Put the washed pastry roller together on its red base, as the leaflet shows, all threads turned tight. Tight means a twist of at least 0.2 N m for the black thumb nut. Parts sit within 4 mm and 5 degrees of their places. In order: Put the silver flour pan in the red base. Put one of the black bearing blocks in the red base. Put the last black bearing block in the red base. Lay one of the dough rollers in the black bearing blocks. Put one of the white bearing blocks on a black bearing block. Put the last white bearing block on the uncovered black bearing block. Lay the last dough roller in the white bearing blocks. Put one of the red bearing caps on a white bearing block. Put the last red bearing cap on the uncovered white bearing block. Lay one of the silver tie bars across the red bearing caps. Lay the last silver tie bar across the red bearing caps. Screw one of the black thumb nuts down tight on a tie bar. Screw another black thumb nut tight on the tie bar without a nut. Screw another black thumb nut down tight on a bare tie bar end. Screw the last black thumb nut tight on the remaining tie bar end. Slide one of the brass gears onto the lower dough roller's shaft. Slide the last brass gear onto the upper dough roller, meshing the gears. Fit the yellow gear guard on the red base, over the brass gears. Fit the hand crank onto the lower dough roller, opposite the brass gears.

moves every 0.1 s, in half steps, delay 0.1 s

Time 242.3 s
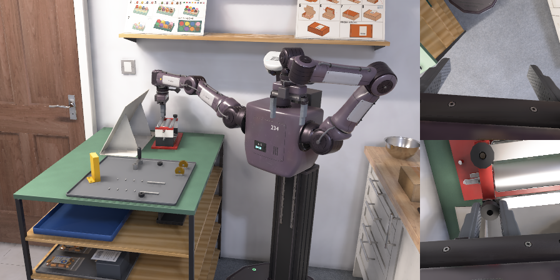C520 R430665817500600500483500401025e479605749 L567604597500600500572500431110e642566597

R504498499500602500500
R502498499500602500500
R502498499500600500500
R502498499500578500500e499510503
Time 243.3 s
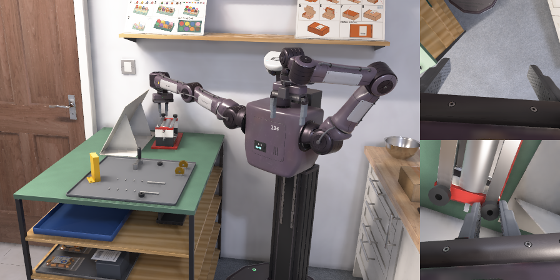C520 R430665817500600500406500465025e476614749 L567604597500600500572500431110e642566597

hold
hold
hold
R506498498498492501500
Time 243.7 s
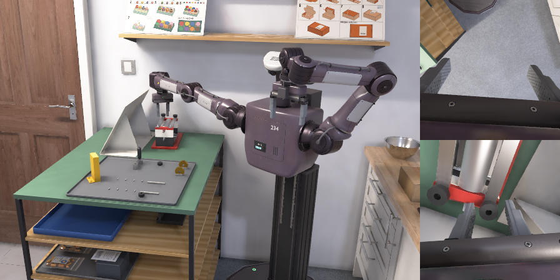C520 R430665817500600500406500465042e475614749 L566604597500600500572500431110e642566597

R506498500498456501500
R504498501500418500500
R502498499501402502500
R504498499501398502500
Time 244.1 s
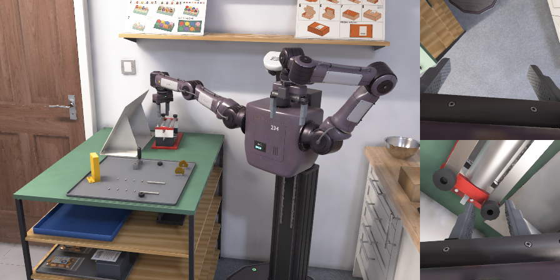C520 R430665817500600500430500429042e477611749 L567604597500600500572500431110e642566597

R504496499500398500500
R504496499500400500500
R504498501500400500500
R503498501501400502500
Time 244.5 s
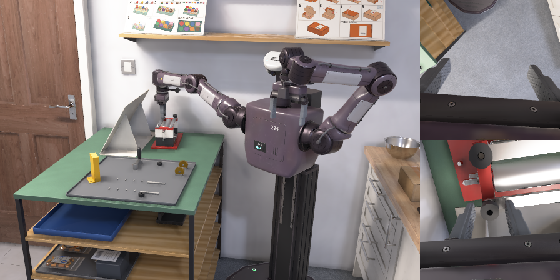C520 R430665817500600499510499401042e481602749 L567604597500600500572500431110e642566597

R502498499501400502500
R504498499500398500500
R504498501500398500500
R503498501501400502500
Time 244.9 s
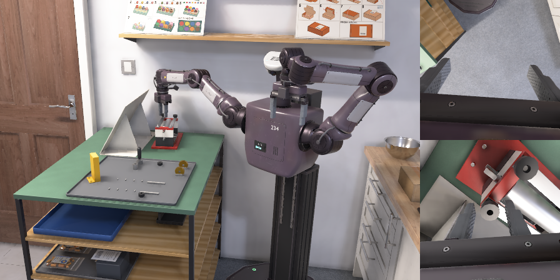C520 R430665817501600499572499430042e484597749 L567604597500600500572500431110e642566597

R502498499501400502500
R504496499501400502500
R504498501500400500500
R503498501500408500500
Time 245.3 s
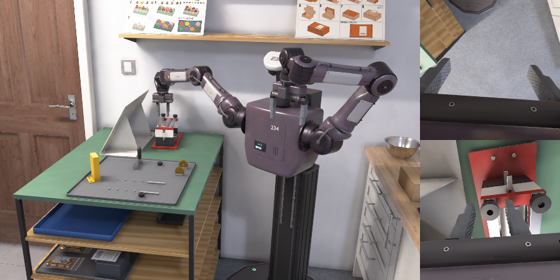C520 R430665817500600500600500501042e486593748 L567604597500600500572500431110e642566597

R502498499501444502500
R502498499501482502500
hold
R504498501500500500460
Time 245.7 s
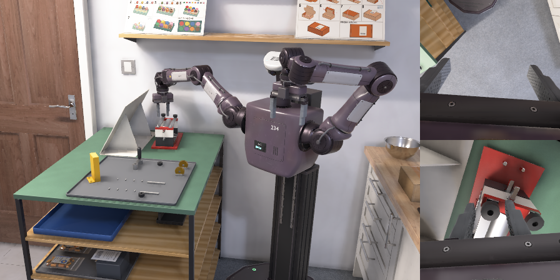C520 R430665817500600500593500536042e487592748 L567604597500600500572500431110e642566597

R504498501500500500460
R502498499500502500460
R502498499
R504498499500500500464
hold
R504498499500506500500
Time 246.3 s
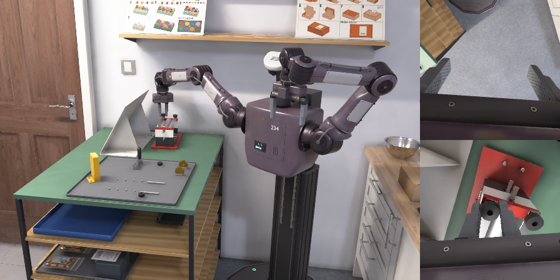C520 R430665817500600500594500535025e487592748 L567604597500600500572500431110e642566597

R502498499500544500500
R502498499500582500500
R502498499501598502500
R502498499501602502500
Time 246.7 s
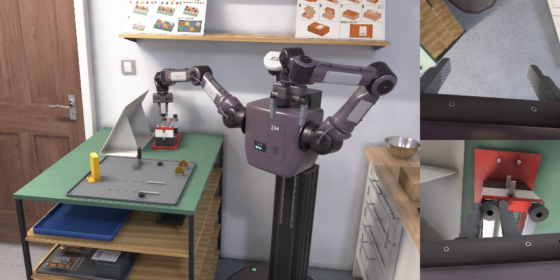C520 R430665817500600500600500504025e486593748 L567604597500600500572500431110e642566597

R502498499500602500500
R502498499500602500500
R502498499501602502500
R502498499500602500500
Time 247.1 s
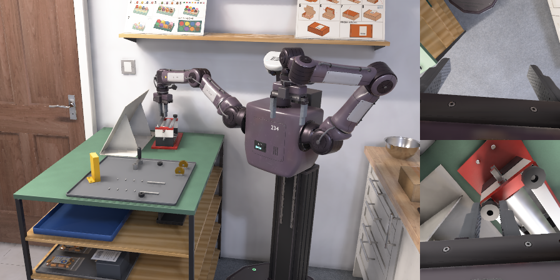C520 R430665817500600500573500431025e484596749 L567604597500600500572500431110e642566597

R502498499500600500500e484528501
R502498499501600502500
R502498499500602500500
R502498499500602500500
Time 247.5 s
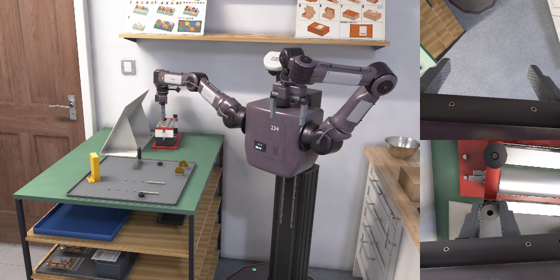C520 R430665817500600500503500400025e481602749 L567604597500600500572500431110e642566597

R502498499500600500500
R502498499500600500500
R502498499502600499500
R503498501502594499500
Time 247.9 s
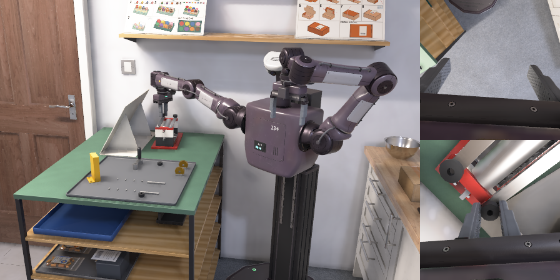C520 R430665817500600499431500427025e477611749 L567604597500600500572500431110e642566597

R503498501500558500500
R503498501500518500500
R502498499502502499500
hold
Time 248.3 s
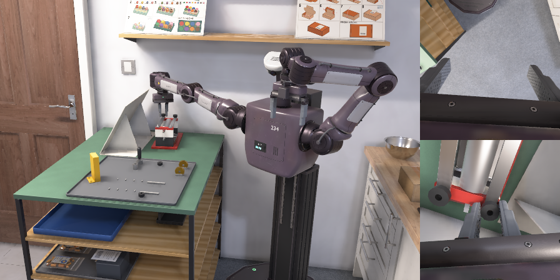C520 R430665817500600499406500465025e476615749 L567604597500600500572500431110e642566597

hold
R503498501500498500517
hold
hold
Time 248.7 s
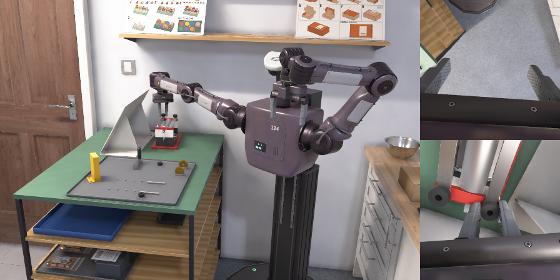C520 R430665817500600499406500466025e476615749 L567604597500600500572500431110e642566597

hold
hold
R504498499
R504496499500492500500
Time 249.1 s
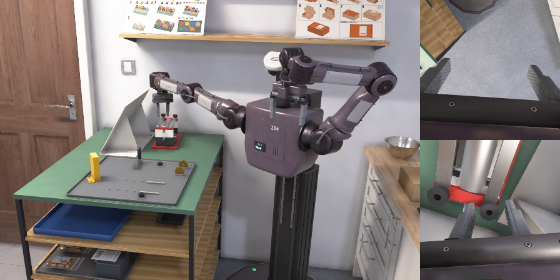C520 R430665817500600499406500465042e476615749 L566604597500600500572500431110e642566597

R504496499500456500500
R504498501501418502500
R504500499501400502500
R504498499500398500500
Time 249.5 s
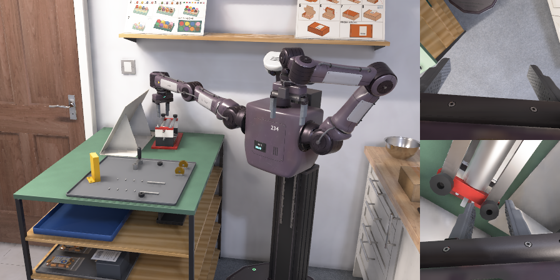C520 R430665817500600500423500437042e476612749 L567604597500600500572500431110e642566597

R504496499500398500500
R504498499500398500500
R504498499500400500500
R504498501500400500500
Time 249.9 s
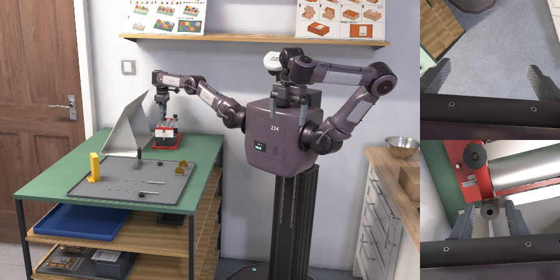C520 R430665817500600499491499400042e480604749 L567604597500600500572500431110e642566597

R503498501501398502500
R502498499501400502500
R504496499501400502500
R504496501500400500500
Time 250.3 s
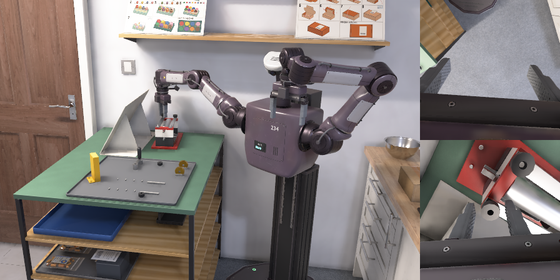C520 R430665817500600500564500423042e484597749 L567604597500600500572500431110e642566597

R503498501500400500500
R502500499500400500500
R504498499501400502500
R504496501501408502500
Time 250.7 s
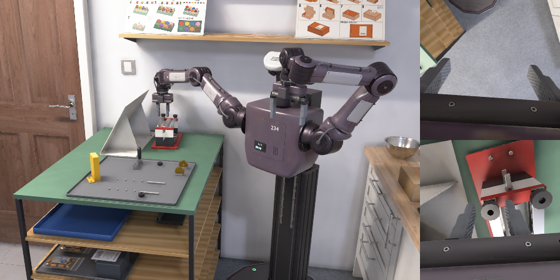C520 R430665817501600500600499491042e486594748 L567604597500600500572500431110e642566597

R504496501501442502500
hold
hold
R502498499500502500460
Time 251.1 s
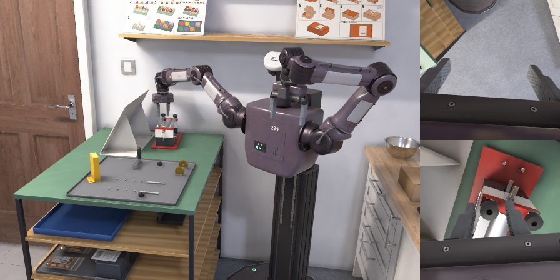C520 R430665817500600500593500536042e487592748 L567604597500600500572500431110e642566597

R502498499500500500460
R503498501500500500460
hold
R504498499500500500461
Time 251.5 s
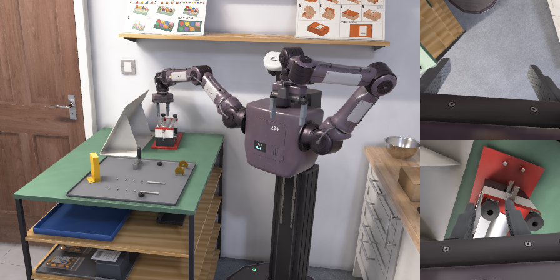C520 R430665817500600500593500536039e487592748 L567604597500600500572500431110e642566597

hold
R504500499498508501500
R504500499500544500500
R504500499500582500500
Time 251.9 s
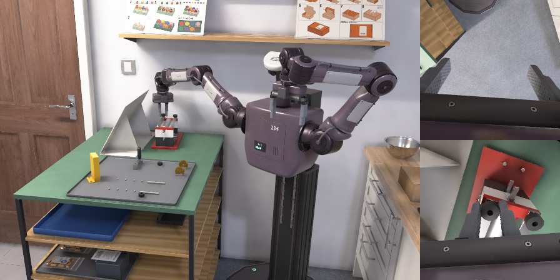C520 R430665817500600500594500533025e487592748 L567604597500600500572500431110e642566597

R504500499500598500500
R502500499500602500500
R502500499500602500500
R502500499500600500500
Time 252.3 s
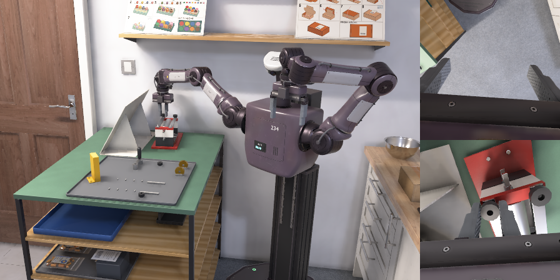C520 R430665817500600500593500464025e486595749 L567604597500600500572500431110e642566597

R502500499500602500500
R502500499500602500500
R502500499500600500500e484528501
R502500499500600500500
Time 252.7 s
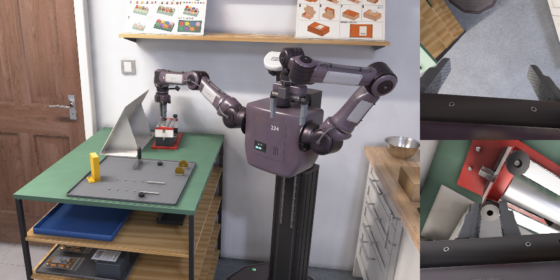C520 R430665817500600500541500409025e482600749 L567604597500600500572500431110e642566597

R502500499500602500500
R502500499500602500500
R502500499500602500500
R502500499500602500500
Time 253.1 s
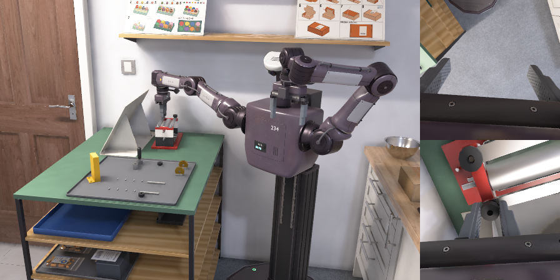C520 R430665817500600500465500406025e478607749 L567604597500600500572500431110e642566597

R502500499500600500500
R503500501500594500500
R503500501500558500500
R503500501500518500500
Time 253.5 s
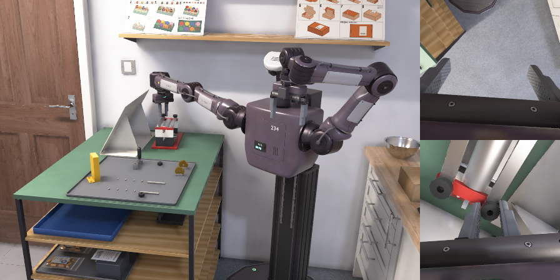C520 R430665817500600500410500457025e476614749 L567604597500600500572500431110e642566597

hold
hold
R503500501500500500517
hold
hold
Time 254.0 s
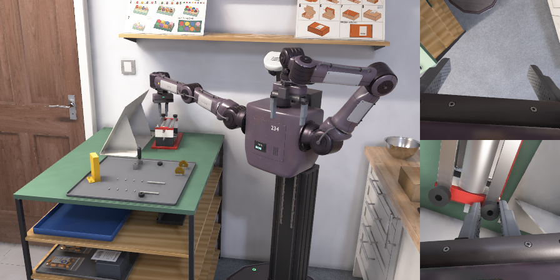C520 R430665817500600500406500465025e475615749 L567604597500600500572500431110e642566597

hold
hold
R502496499
R504494499500476500500
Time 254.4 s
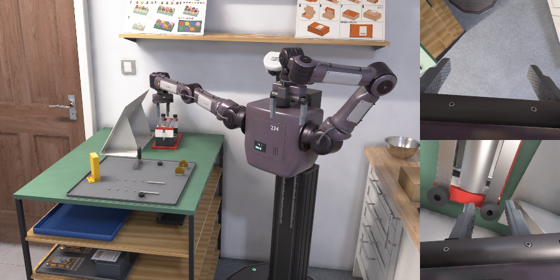C520 R430665817500600499406500465042e475615749 L566604597500600500572500431110e642566597

R506496498500434500500
R504498499501406502500
R502498499501400502500
R504498499500400500500
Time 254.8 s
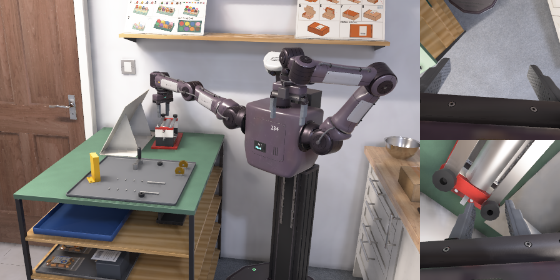C520 R430665817500600500430500429042e477611749 L567604597500600500572500431110e642566597

R504498499500398500500
R504498501500398500500
R504498501501400502500
R502496499501400502500
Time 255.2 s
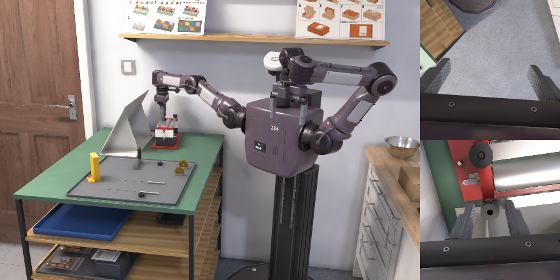C520 R430665817500600499501499400042e480604749 L567604597500600500572500431110e642566597

R502496499500400500500
R504498501502398499500
R504500501501398502500
R504498499501400502500
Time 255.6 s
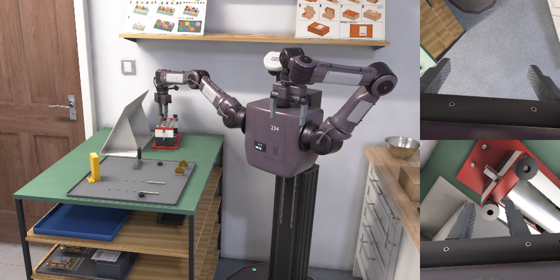C520 R430665817500600500578500437042e485596749 L566604597500600500572500431110e642566597

R502496499500400500500
R503496501500400500500
R503498501500400500500
R502498499501422502500
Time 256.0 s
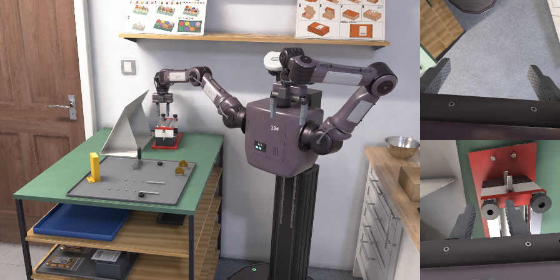C520 R430665817501600500600499501042e486594748 L567604597500600500572500431110e642566597

R504498499499464503500
hold
R503498501500502500500
R503500501500502500460
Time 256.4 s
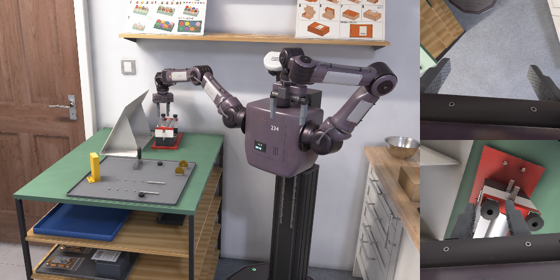C520 R430665817500600499593500536042e487593748 L567604597500600500572500431110e642566597

R502500499500500500460
R504498499500500500460
R504498499500502500460
hold
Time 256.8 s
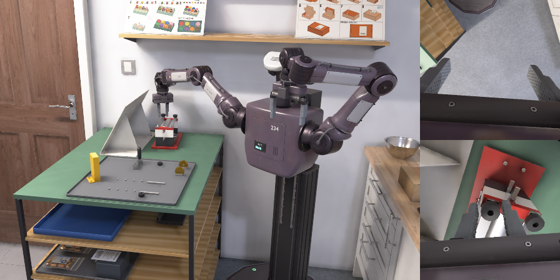C520 R430665817500600500593500536026e487593748 L566604597500600500572500431110e642566597

hold
R503498501500522500500
R503498501500564500500
R502498499500594500500
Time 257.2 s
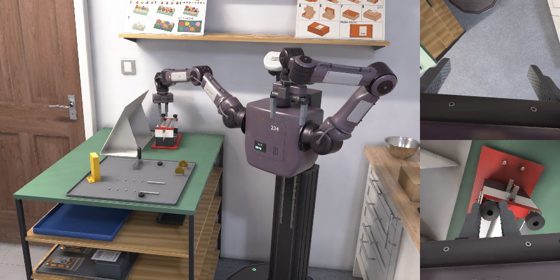C520 R430665817500600500596500528025e487593748 L567604597500600500572500431110e642566597

R502498499500602500500
R502498499500600500500
R502498499500602500500
R502498499500602500500
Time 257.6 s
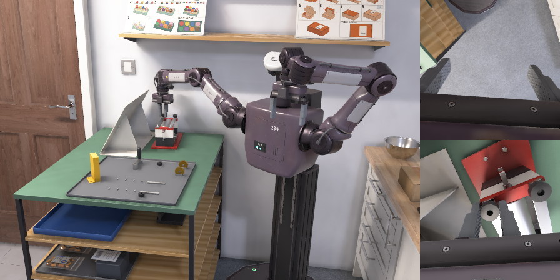C520 R430665817500600500590500456025e485595749 L567604597500600500572500431110e642566597

R502498499500602500500
R502498499500602500500
R502498499500602500500
R502498499500602500500e478534499
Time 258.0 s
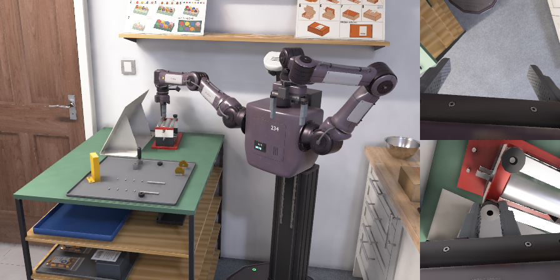C520 R430665817500600500532500405025e482601750 L567604597500600500572500431110e642566597

R502498499500602500500
R502498499500602500500
R502498499500602500500
R502498499500602500500
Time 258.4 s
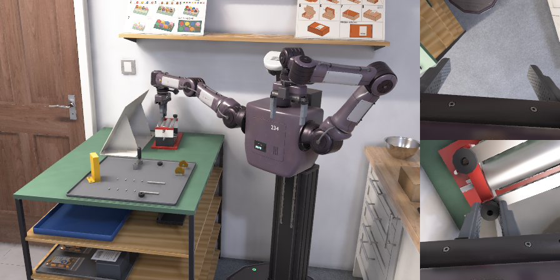C520 R430665817500600500456500410025e478609749 L567604597500600500572500431110e642566597

R502498499500602500500
R502498499500578500500
R502498499500536500500
hold
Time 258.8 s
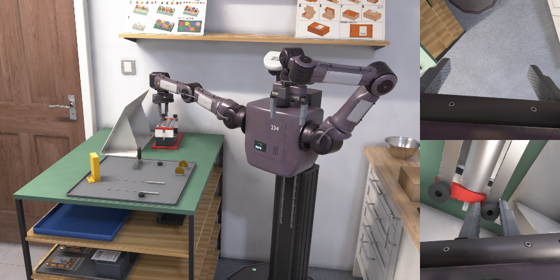C520 R430665817500600500408500461025e475615749 L567604597500600500572500431110e642566597

hold
R502498499500500500517
hold
hold
hold
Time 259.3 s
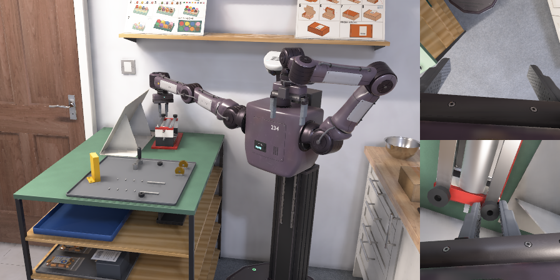C520 R430665817500600500406500466025e475615749 L567604597500600500572500431110e642566597

hold
hold
R504496499500492500500
R504496501500456500500
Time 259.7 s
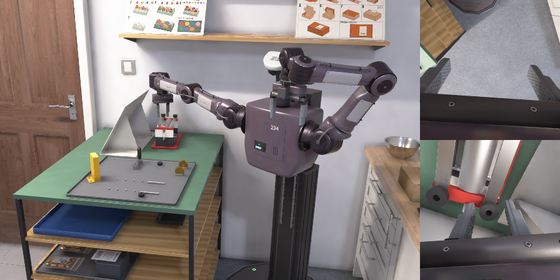C520 R430665817500600500407500464042e475615749 L566604597500600500572500431110e642566597

R504498501500416500500
R504498499500400500500
R504498499500400500500
R504498499500400500500
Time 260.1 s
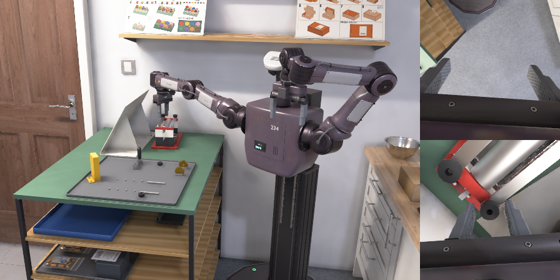C520 R430665817500600500445500417042e477611749 L567604597500600500572500431110e642566597

R504498499500398500500
R504496501500398500500
R504496501500400500500
R504498499500400500500
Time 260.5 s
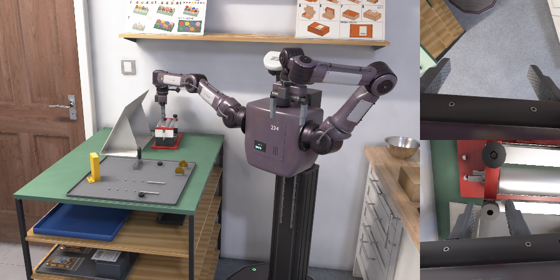C520 R430665817500600500520500402042e481603749 L567604597500600500572500431110e642566597

R502498499501400502500
R503498501501400502500
R504498501500400500500
R504498501500400500500
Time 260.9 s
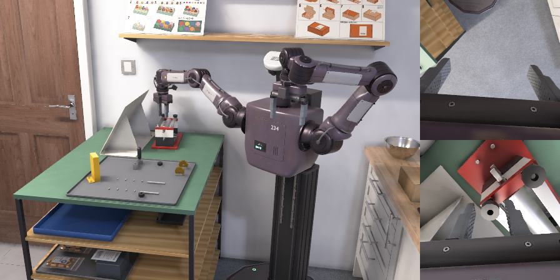C520 R430665817500600500583500445042e484596749 L567604597500600500572500431110e642566597

R502496499501400502500
R502498499501398502500
R504498501500406500500
R504498501500444500500
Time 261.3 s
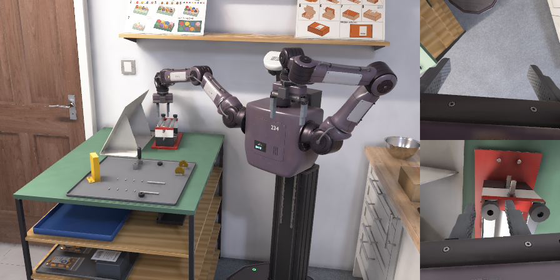C520 R430665817500600500598500520042e486593748 L567604597500600500572500431110e642566597

R502498499500482500500
hold
R502498499498502501460
R504498499498502501460
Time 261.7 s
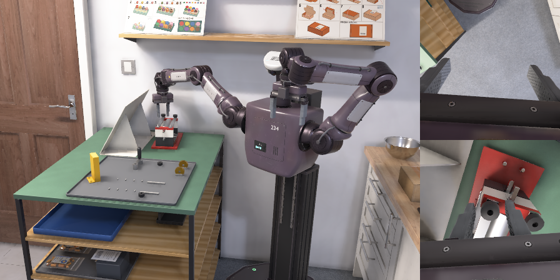C520 R430665817500600500593500536042e486592748 L567604597500600500572500431110e642566597

R504498501500500500460
hold
R502498499501500502468
hold
